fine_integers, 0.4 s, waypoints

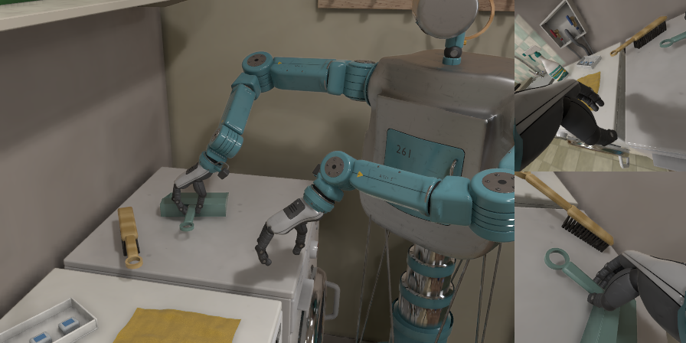R 474 -468 44, -3 -3 -100, 73 -68 0, 18, tips 15 28 124, 22 61 125, 5 62 125. L 497 -79 104, -5 -15 -99, -94 33 0, 54, tips 15 -12 124, 21 -81 125, 4 -81 125. Camera 1088 539 665, -59 -70 -40, -76 65 0
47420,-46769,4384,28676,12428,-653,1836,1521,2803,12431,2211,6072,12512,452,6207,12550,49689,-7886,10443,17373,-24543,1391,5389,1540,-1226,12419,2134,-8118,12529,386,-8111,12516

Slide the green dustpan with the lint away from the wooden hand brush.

44633,-55461,4411,29956,9036,-599,373,1894,5298,11534,2035,4588,11962,488,5344,12226,49674,-7871,10464,17378,-24547,1393,5366,1547,-1224,12420,2130,-8055,12526,390,-8119,12512
